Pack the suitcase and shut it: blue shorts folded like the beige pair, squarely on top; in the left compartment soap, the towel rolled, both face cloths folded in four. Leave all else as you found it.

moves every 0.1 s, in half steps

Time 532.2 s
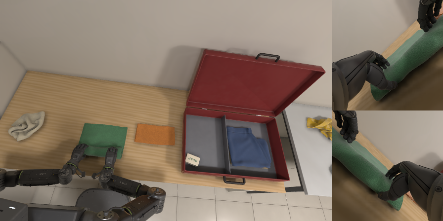C563 R445789311499589546498454589046t512510604i517568605m504569605r489569602l477571592e514738246 L405789314508589545486546412046t512490605i518432605m503432606r489431602l476429592e326739264

R499510499 L499510499
hold
hold
hold
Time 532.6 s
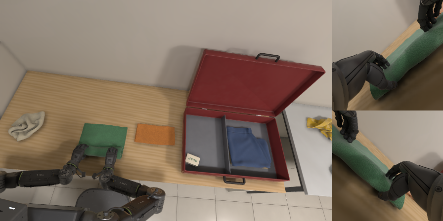C563 R445790311499589546498454589046t512510604i517568605m504569605r489569602l477571592e514739246 L405790314508589545486546412045t513490604i518431605m503431606r489431602l476429592e326740263

Rt500503500i500497500m500497500r500497500l500499500 Lt500497500i500503500m500503500r500503500l501504500
Rt500509500i500492500m500492500r500491500l500493500 Lt500492500i500508500m500509500r500508500l501509500
R501500499t500513500i500488500m500488500r500488500l500490500 Lt500488500i500512500m500513499r500512500l500512500
Rt500503500i500497500m500497500r500495500l500494499 Lt500495499i500503499m500502499r500506500l500505500
Rt501512498i500494499m500497499r500496500l500494499 Lt501482496i500509498m500504498r500505500l500504500
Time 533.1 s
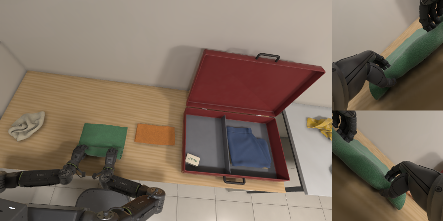C563 R445790311499589546498454589028t512519604i517559605m504560605r489559602l477562592e514739246 L405790314508589545486546412029t513482605i518440605m503441605r489441602l477440592e326740263

Rt502524492i500488496m500494498r500496500l500494500 Lt503471490i500515496m500507498r500504500l500504500
Rt504532488i500482495m500491498 Lt503469489i499517496m501510498
R500500497m500492498r501495500l500496500 L500502497i499514496m501509498r500504500l500504500
Ri499487496m500493498r501495500l500497500 Lt502481491i499514496m500508498r500505500l500504500
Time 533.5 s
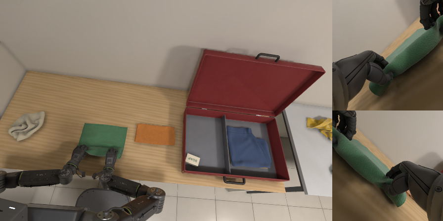C563 R445790311499589546498454589008t514534601i518554604m504555604r489556603l477556592e514739246 L405790315508589545486546412010t514467601i517444604m504444604r489444603l477443592e326740263

R499502496t502515493i499487496r500495499l500496500 L499502496t501484492m500508498
Rt501512495i499489497m500495499r500495499 Lt501487495i500512497r500505499l500503500
R500504497t501507498i500492499m500496500l500497500 L497502497t500492497i500510498m500506499r500505499l500503500
R502502496t500503499i500494499m500498500r500496500 Lt500496499i500507499m500504499
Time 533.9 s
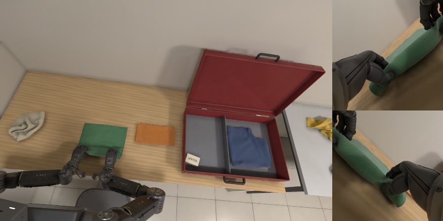C563 R445790311499589546498454589008t514533602i518554604m503554604r489553602l477553592e514739246 L405790314508589545486546412010t514468602i517445605m503445605r489447603l477447592e326740262

R502502496t500501500i500495499m500498500r500496500l500498500 L497504497t499498500i500506499l500502500
Rt500504499i500494499m500497500r500496499l500498500 Lt499495499i500507499m501504499r500504499
Rt501514495i499489497m500495499r500496499 Lt500485494i500512496m501507498
Rt503524488i499484494m500492497 L499500499t502475488i500517494m501510497
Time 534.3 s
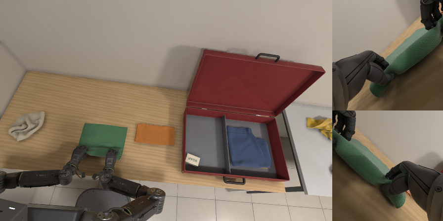C563 R445790311499589546498454589008t514532603i518552605m503552605r489551603l477550592e514739246 L405791314508589546486546413010t515469603i517446605m504446605r489448603l477449592e326740262

R501500499t503525488i499484494l500499500 Lt502474487i500517493l500501500
Rt503524488i499484494m501492497r500496499
Rl500499500 Li499517494r501504499
R500498494t503524487i500483493m501492497r501496499l500498500 L500498494499500501500i499518494m500510496l500501500
R501496480494500500500i501482494m500491497r501496499 L499496479493500501500r501505499e495506486
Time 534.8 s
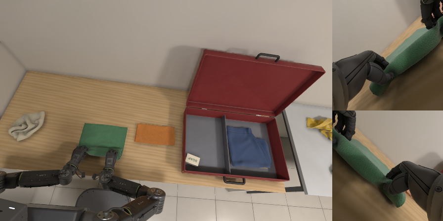C563 R445790310499589546498454589005t514534602i517551605m504552605r489550603l476549592e514739246 L405790314508589545485546412009t515468603i518446605m504447605r489449603l476450592e326740262

R499492463489500500500 L497492459489500502500t502475487m500511496l500501500e490510468
R496490449486500499500r500496499e509500478 L495490445486500502500i498518493r500505499l500501500e488514454
R495488445483500499500t502525487m501491497r500495499l500498500e508504468 L495488442486500502500e489514450
R496492457i496483493e505506471 L498490456489500502500i499519493l501501500
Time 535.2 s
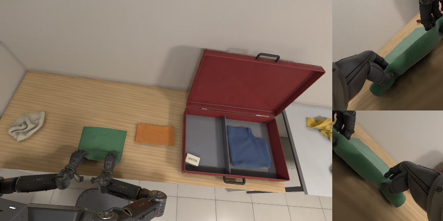C563 R444789303499592539498461592004t515533603i521549605m503550605r489547602l476547592e516739243 L404789306507592538485539409008t515468603i516447605m503448605r489451603l476452592e324742256

Rt502527486m501491496 L498494474t502474487
R500498492r500497500l500499500 Lm501510496r501504499
Ri498482492m500491496l500499500 Ll500501500
Lt501473486
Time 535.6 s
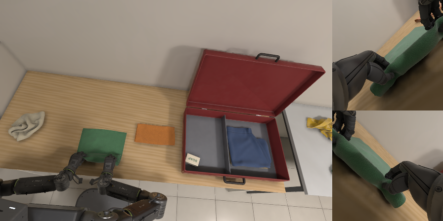C563 R444788301499593537498463593004t515533603i520550605m503550605r489545603l476546592e516739241 L404788304506593537484537408008t516468603i519448606m504448605r489451603l477452592e323742254

Lm500511495l500501500
Rt501527485m501490496r501498499l500499500 Lr500504499
hold
Rr500498499 Lm500511496
Rt501528485
R499498501497500500500 L500498500497500500500
R500490508489500500500 L501492510489498502500t501472486i498519492r501504499l500501500e504502499
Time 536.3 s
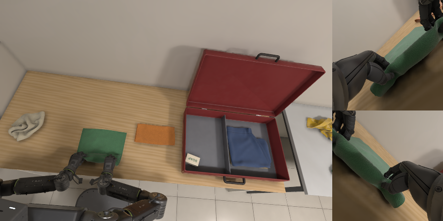C563 R444788301499593537498463593003t516533603i522549605m503549605r489544603l476544592e516739241 L404788304506593536484537408008t516469603i519448606m503449606r489452603l477453592e323742254

R501484518477500499500 L501484518479498503500e507502505
R500480524470500500500 L500480524472500504500e509500516
R500480527466500499500 L502480526469500504500e509494530
R500482527465500500500 L503482527464500506500m501511495
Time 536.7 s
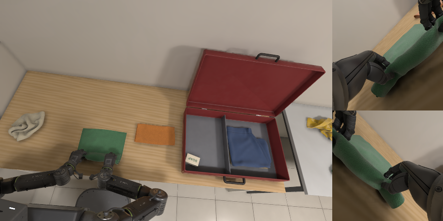C563 R445786304500597524498476597003t516533603i523549605m503549605r489544602l476544592e516737246 L404786307504597524485524404008t516469604i521448606m503449606r489452604l477454592e325742256

R500486527463500498500r500499500 L503486527462500506500t501471485
R500490527460500498500 L503488527462500506500r500504499
R500492527460500498500 L502492526462502506500e518482555
R500492527460500498500i494483493 L503492527462502506500e513464573
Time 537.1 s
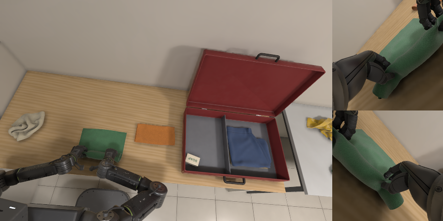C563 R445785308500600502498498600003t516533604i522548605m503548605r489543602l476544592e515735253 L404785311500600503484503401008t517469604i521448605m504449606r489453604l477454592e327740263

R500492527460500498500 L502492528460502507500e510446591
R500494527459498500500l500499500e485472560 L502494528460500507500e512440590
R500496527462500500500i498481492r500499500e488466563 L500496527462500506500l500501500e517444577
R500498527470500500500t503529484e489464556 L500498527469498504500i496518493e516456559
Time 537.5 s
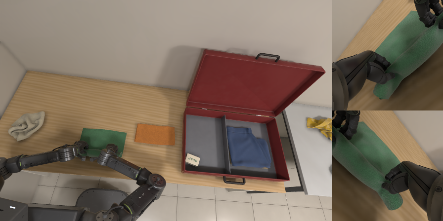C563 R445784312501598480498520598003t514533604i517549605m503547605r489543602l476544592e512731262 L405784315497598481484481403008t517470604i521449605m504450605r489454603l477454592e330732277

R500500527479500501500e488472546 L500500527477500502500e515468543
R502502526483500499500m501491496e489476538 L499502525483500502500e516474535
R502504526486500499500e487480533 L500504524486500502500t501469484i497519492m500510496e516478529
R502506526487500498500e486480532 L502504526489500502500e517478528
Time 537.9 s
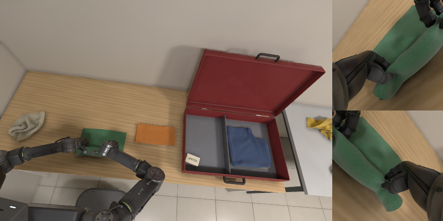C563 R445784316501595469498531595003t515532604i519548605m504547605r489542602l476544592e511727269 L405785319495595469484469406008t516470604i517449605m504451605r489455603l477455592e332727283

R500506524492500500500t502528485i498483492m500492496e489480529 L500504524t501470485i500518493m500509496e516478526
R502504520503500500500t500517492i498491496m500498498r500505500l499505501e498478521 L501502521503500500500t499482492i504511496m500502498r500496500l499495501e505476523
R501500516514500501500t499498499i500503499m500507500r500512501l499512501e507480513 L499502517514500498500t497500499i503500499m500494500r500488500l498489501e495478515
R502500511523500501500t499487501i502510500m500512501r500515501l500516500e511486503 L500500511521500497500t494510500i500492500m500490500r500487499l500487500
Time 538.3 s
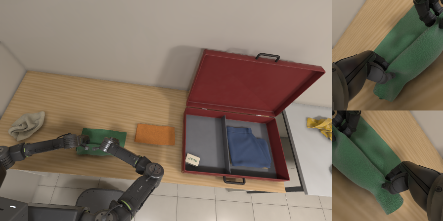C563 R445785320501595468498532595005t514532604i517550605m503549605r489546602l476548593e510724272 L405785323495595469484469406009t518470604i517448605m504449605r489451603l476451592e333724287

R500498508525500501500t498486501i501510500m500511501r501510500e510496493 L500500508524500497500t494511500i500492500m500490500r500490499
R500498508525500501500t498486501i500509500m500508501r501507499 L500498508526500495500t495510500i501493500m500493500r500495499l501494499
R500498508525500501500t499496500i500502500m500501500r500502499l501501499 L502498509526500495500i500498500m500499500r500499500
R500498508528500501500t500495500i500504500m500504500r500507500l501505500 L501496507527500494500t499506500i500495500m500496500r500494500l500493500
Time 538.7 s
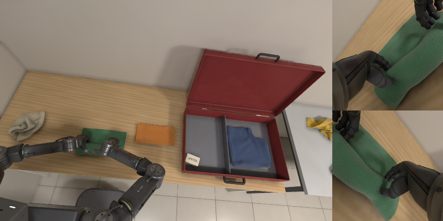C563 R445785322501598482498518598030t512518605i518561605m503560606r490558602l476560592e512723271 L405785325497598482484482403030t512482604i518440605m504440605r489441602l477441592e331724286

R501496507531500501500t500492500i500508500m500508500r500510500l501509500 L501496507530500494500t501509500i500491500m500491500r500489500l501491500
R501494507531500501500t501491500i500509500m500510500r500510500l500512500 L501494507531500496500l500489500
R500494506531500501500r500508500 L501494507531500496500
R498494507531500501500t500497500i500503500 L501494507531500496500l500496500
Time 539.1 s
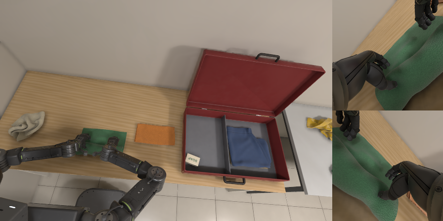C563 R446785324500600498498502600046t513510604i518568605m503569606r489568602l477571592e513725268 L406785327500600499483499401046t512490604i518431605m504431605r489431602l477430592e330726283

R500492506534500501500 L500492506533500494500
R500492503534500501500 L500492503533500494500
R499488499533500500500 L500488497531500496500e492512486
R499484490530500500500e509508483 L499484490528500496500e491510487
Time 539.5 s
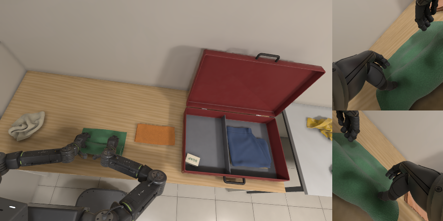C563 R445783326500599517498483599048t513509605i518569605m503570605r489570602l477572592e514728264 L406784328503599516484517403047t513491604i518431605m504431605r489430602l477428592e328728280

R499478484527500500500 L498478486526500495500
R498472477525500501500 L499472479526500495500
R500474476523500501500 L500474476523500495500
R499480482515500502500 L498482480
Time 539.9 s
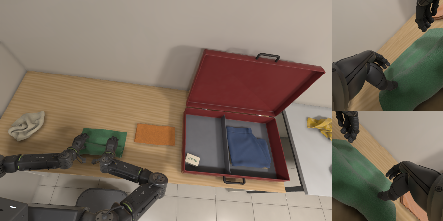C563 R445780324500595531498469595048t513509605i518569605m503570605r489570602l477572592e516729261 L406780326505595530484531406047t513491604i518431605m504431605r489430602l477428592e326729278

hold
L499496496
hold
hold
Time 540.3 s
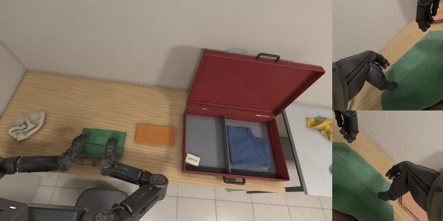C563 R445778323499594534498466594048t513509605i518569605m503570605r489570602l477572592e516729260 L406779325506594533485534407047t513491604i518431605m504431605r489430602l477428592e325730277

hold
hold
R499502482t500499500i500501500 L499502482503500500500i500499500m500499500r500499500
R499506466501500499500t500497500i500503500m500503500r500503500l500502500 L499506466t500503500i500497500m500497500r500496500l500499500
R498508453503500500500 L498508450
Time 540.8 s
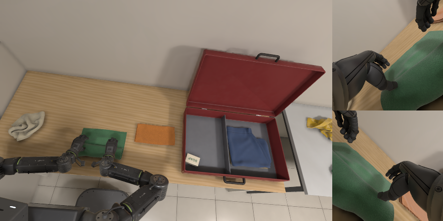C563 R445779321499594534498466594049t512508605i518570605m503570605r489571602l477572592e517729259 L406779323506594534484535407049t513491604i518430605m504430605r489429602l477428592e325730276

R496510449l500502500 L497508446
R496510449l500501500 L498510445i500499500l500499500e494526462
R496512452 L498512450503500500500e496532452
R499522466501500499500e497520467 L499524463l500499500e499536449
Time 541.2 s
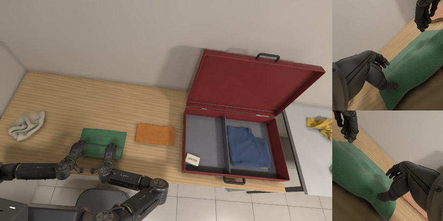C563 R445780313499594535498465594054t512506605i518572605m503573605r489573602l477575592e517731255 L405780315506594535485535408053t513494604i518428605m504428605r489427602l477427592e324734270

R499534482 L498534480l500499500e505534452
R500546494 L500544494e510532458
R501546501 L500546500
R500536503 L500538503
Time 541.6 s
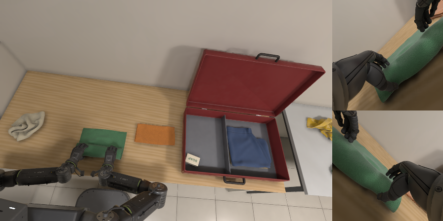C563 R445787311500593536498464593054t512506605i518572605m503573605r489573602l477575592e516735251 L405787313506593535485536408053t513494604i518428605m504428605r489427602l477425592e325739263

R499524501 L499524501
R499514499 L499514499
R499508499t500503500i500497500m500497500r500498500l500498500 L499508499t500496500i500503500m500503500r500503500l500502500
R500506500t500508500i500492500m500491500r500492500l500492500 L500506500t500491500i500508500m500508500r500509500l500508500
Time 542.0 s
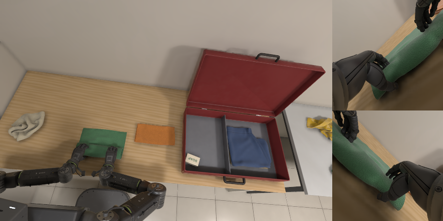C563 R444790311500593536498464593053t512506605i518572605m503572605r489573602l477574592e515736251 L405790313506593536485536408053t513493604i518428605m504428605r489427602l477426592e326740262

R501504501t500512500i500488500m500488500r500488500l500489500 Lt500487500i500512500m500512500r500512500l500511500
Rt500511500i500488500m500488500r500488500l500489500 L499502501t500488500i500512500m500512500r500512500l500511500
R501500501t500510500m500494500l500490500 L499502501t500493500
R501500501t500503500i500494500m500494500r500494500l500496500 L499502501t501490498i499507499m500503499r500505500l500505500
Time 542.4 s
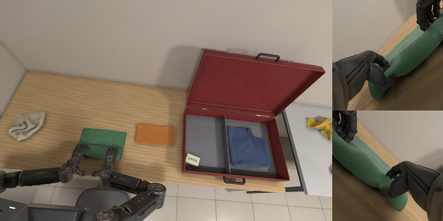C563 R445791312500593536498464593031t513517605i518560606m503560606r489560603l477561592e515736251 L405790314506593536485536408029t513481604i518439606m504440605r489440602l477438592e326740262

Rt500504500i500495500r500496500l500497500 L499504501t502478493i499513497m500506498r500505500l500505500
R501502501t500501499i500498499m500498499r500495500l500498500 Lt503470488i499518495m500509497r500505500
R501502501t500515497i500492498m500496498r500494499l500494500 Lm500509498l500504500
R501502501t502527491i499486495m500492497r500494499 L499502501i500516495m500509498r501505500l500503500
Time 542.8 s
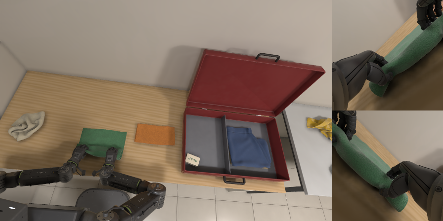C563 R445791312500593536498464593026t514519605i518558605m503558605r489556603l477557592e515736251 L405791314506593536484536408010t514466600i517444605m504443604r489443603l477443592e326740262

R501502501t502533487i499482494m500490497 L499504501t501484493m500509498r501505500l500504500
R501502501t502525489l500498500 Lt501488495i499514496m500508498r500505499
R501502501t501519492i500487496r500496500l500498500 L497504500t500491497i499512497r500505499l500503500
Rt500514495i500489498m501495499 L497504500t500496499i499509498m500505499r500505499
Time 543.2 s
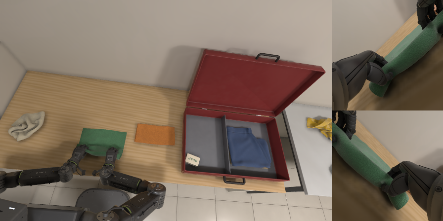C563 R445791312500593536498464593013t515529603i518554605m503555605r489553603l477552592e515736251 L405791314506593536484536408010t515467602i518444605m503445605r489447603l476448592e326740262

Rt500516494i500487497m501494498r500495500l500498500 Lt500494499i500510498m500506499l500502500
Rt501524489i499483494m501491497l500498500 Lt501483493i499515495m500508498r500505499
R501500501t502526488i499482494m500490497r501495499l500498500 L496504501t502478489i499518494m500510497
Rl500498500 L497504503t502477488i499518493l501501500
R501500501r501493497 Lt502478489m501510496r501504499
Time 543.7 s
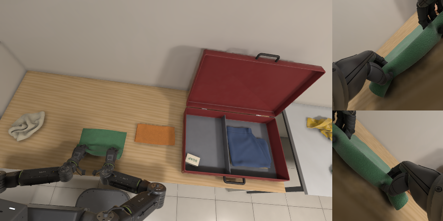C563 R445791313500593536497464593011t515529603i517553605m503553605r489551603l477550592e515736251 L405791315506593536484536408007t514466602i517445605m503446605r489448603l477449592e326740262

Rt502527487i500481493m500490497l500498500 Li500518493r501504499l500502500
R500500497 L496502498i500519493m501510496r501505499
R499498484497500500500t502528486m501490496r500495498l500498500 L495500486497498500500
R498496469496500501500i497481493m501490496 L496498472494498500500
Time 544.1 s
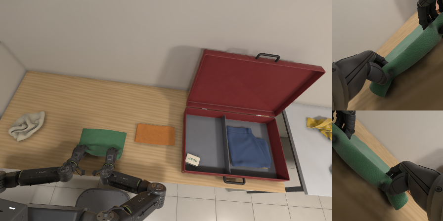C563 R445790312500594535498465594011t516529603i520552605m503552605r489550602l477548592e515736251 L405790314506593535485536408007t515466602i518446605m504446605r489449603l476451592e326740262

R498496456494500500500t501529486 L496498460493498501500t501478489m500511496r500506497
R498494450494500500500 L496496452493500501500
R498492448494500500500i501480492m501490496l500499500 L496494452493500501500e493512466
R498492450493502501500t502529485 L495494453493500501500t502477488l500501500e493516457
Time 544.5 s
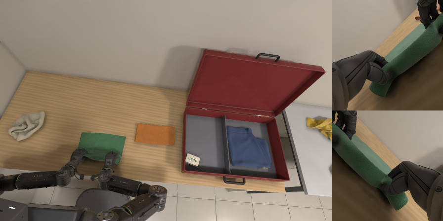C563 R444789304499595532497468595010t515529604i515552606m503551605r489549602l477547592e516736248 L404789307506595532484532407007t515466602i518446605m503447605r489451602l476451592e324741259

R499494466494502500500l500499500 L496496469e496514463
Rm500490496 L497498481i499519493r501503499
R500500492i501480492 Lm501511496
Rl500499500
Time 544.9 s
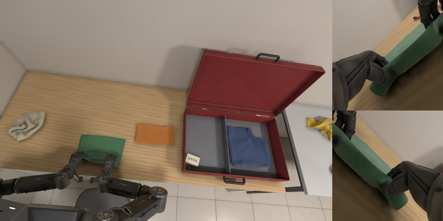C563 R444789301500595531498469595010t516529604i518551606m503551605r489549602l477546592e517736247 L404789304506595530484531406007t516466602i520446606m503447605r490451602l476452592e324742255

Rt502530485i500480492 Li497519493
Rm501490496 Ll501501500
Lt501476487i497520492
hold
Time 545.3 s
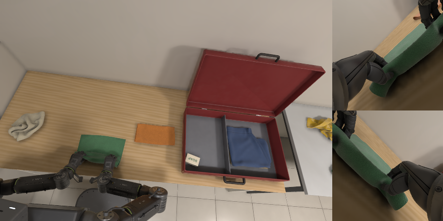C563 R444789301500595530498470595009t516529604i516552606m504550605r489548602l477545592e517736247 L404789304506595530484531406006t515466602i515447606m504448605r490452602l477453592e324742254

hold
Lm500511496
R500494503497500500500 L500496503496498501500
R501488510492500500500 L498488510491498502500
R502480517486500499500 L499482517484500504500t502475487l500501500
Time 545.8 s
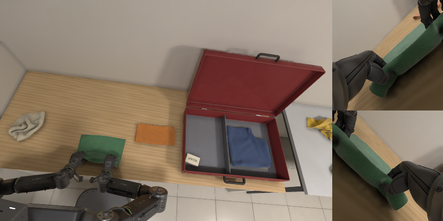C563 R444789302500596529498471596009t516529604i516552606m504550605r489548602l477545592e517736247 L404789304505596529485529406006t515466602i514447605m503449606r490452601l477453592e324742255

R502478523480500499500r501497499 L499478523481500503500
R502478526475500499500i501479492m500490496 L500480524476500503500
R502482526469500499500 L500482527469500504500
R502486528463500498500l500499500 L500486527463500507500i503520493
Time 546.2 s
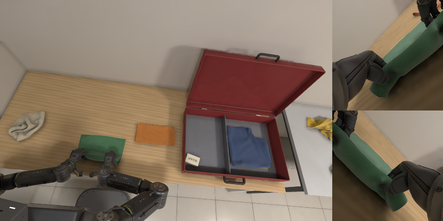C563 R444786305500599517497483599009t516529604i513551606m503549605r490548602l477545592e517734252 L404786308503599517484517403005t515467603i514447605m503450606r490453601l477454592e325741260

R502490528458500498500t501531485m500490496 L502490528459500508500
R502492528456500500500t501532484 L502492528457500507500e520476560
R502492528456502500500 L503492527456500505500t500473486i499520492m501510496r500502500l500501500e517458577
R500492530456500500500i503480492l500499500 L502492528456500505500e515444587
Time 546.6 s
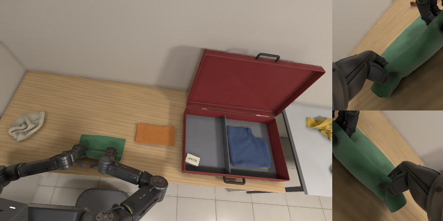C563 R445785309500600493498507600009t516528604i513550606m502549605r490547601l477544592e515730259 L405785312499600493484493402005t517468603i517449606m503451605r490454601l477454592e328737269

R500494530456500500500e479470560 L500494530457500507500t500472485e518442584
R500496530460500498500m501490496e482464560 L500496530462500506500r500502500e521450570
R500498527469500499500t499534483e484466553 L502498528470500506500m501508496l500501500e522462553
R500500527477500499500l500499500e484472542 L502500528479500503500e520470542
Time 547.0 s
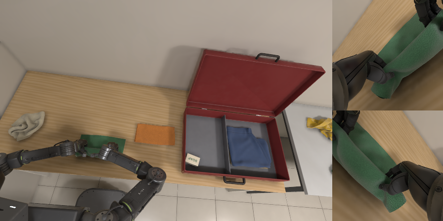C563 R445784313501596471498529596009t519527605i520548606m503548605r490547601l477544592e512726268 L405785316495596472484472405004t517468603i513449605m503453605r490456601l477455592e331729281

R500502527483500499500e484478536 L502502528483500502500t501471485r500502499e520476533
R503504527486500499500i496481492e483478532 L502504528486500502500e520478531
R502506526486500499500e483480532 L500506527486500502500e521478529
R500504524493500501500t498532485i497483493m501492496l500501500e489478526 L500504524493500501500t500475487i503518493m501506497r500499500l499499500e515478525
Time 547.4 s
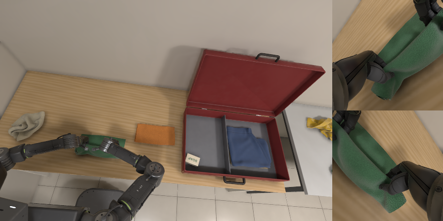C563 R445785318501593463498537593008t518528605i517549606m502547605r490546601l477543592e510722274 L405785320494593463484463409004t517468604i513449605m503453605r490457601l477456592e334725286

R501502518506500500500t497517493i500492496m501499498r500505501l500505500e498478518 L501502518507498499500t498488495i503510496m501500499r500494501l499493500e502476520
R501500516520500501500t495500499i500504499m501507500r500509501l499513500e507482510 L499500514519498497500t496505500i503499499m500492500r500492501l499490500e493480510
R501498510527500500500t494494500i498508499m501509500l500515500 L501500510526500495500t496511501i503494500m500490501r500488501l501490500e487490501
R500498508528500501500t493493500i499507499m501508500r500508500l500510500 L501500507528500496500t495512501i503494500m500491501l500492500e488500492
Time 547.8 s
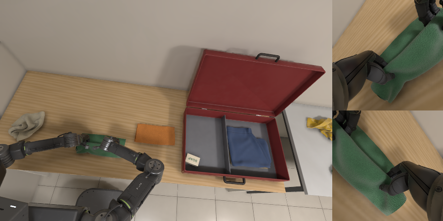C563 R445786321501595469498531595017t516525605i518555606m503554605r490554602l476553592e510719276 L405786324495595469485468406014t515472604i516446605m503446605r490449602l476447592e333722288

R500498508530500503500t494494500i499505499m501506500l501506499 L500498508530500494500t496510500i503494500m500495500r500493501l501493500
R500498508531500501500t496496499l500503499 L500498508531500496500t497507500i502497500r500496500l500495500
R500496508532500503500t497492499i499507500m500506500r500507500l500508500 L501496510531500496500t499507500i500494500m500494500r500492500l500491500
R500494508534500501500t498486498i500510500m500510500r500511500l500510500 L502494509533500494500t501510500i499489500m500489500r500490500l500487500
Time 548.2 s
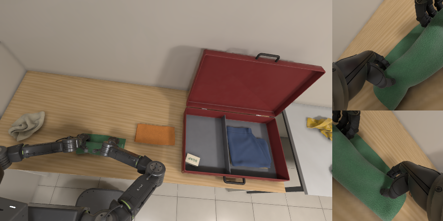C563 R445786323501599485498515599030t511518604i517561605m504561605r490559602l477561592e512720273 L405786326498599485484485402030t511483605i518440605m503440605r490441602l477439592e331723286

R501494510534500501500t501487500i501511501m500511500r500511500l500513500 L502494509533500494500t501510500i499488500m500488500r500489500l501489500
R500494508534500501500t502493500i501507500r500509500 L501494507533500494500r500491500
R500492508534500501500 L500494508533500494500l500496499
R500492506534500501500 L501492507533500494500
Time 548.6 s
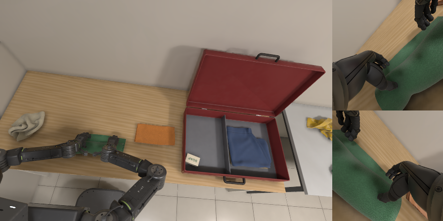C563 R446785326500600504498496600052t512506604i518571605m504571605r490571602l477573592e514723270 L406785328501600503484503401051t512493605i517429605m503429605r490429602l477428592e330726283

R500490506534500501500 L501490504534500496500e492512486
R499488499533500500500e506512483 L500486497533500494500
R499482490530500500500 L499482490531500496500
R499476482528500501500 L498476483528500496500
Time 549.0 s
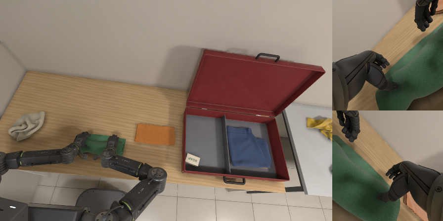C563 R446783327500598522498478598052t512507604i518571605m504572605r490572602l477574592e515725267 L406783329504598521484522404052t512493605i517428605m503428605r490428602l477426591e328727281

R500472476525500501500 L498472477526500495500
R498474477521500502500 L499474479521500497500
L499482484
R499492493
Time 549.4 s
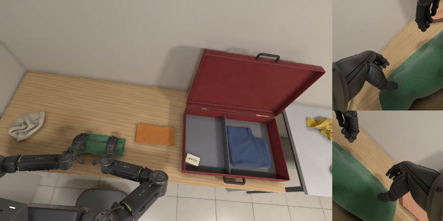C563 R445779324499594533498467594052t512507604i518571605m504572605r490572602l477574592e516726264 L406779327506594533485534407052t512493605i517428605m503428605r490428602l477426591e326729278

hold
hold
hold
hold
R499502484503500500500t500501501i500499500m500499500r500499500l500499500 L498502486503500500500t500499500i500501500m500501500r500501500l500501500
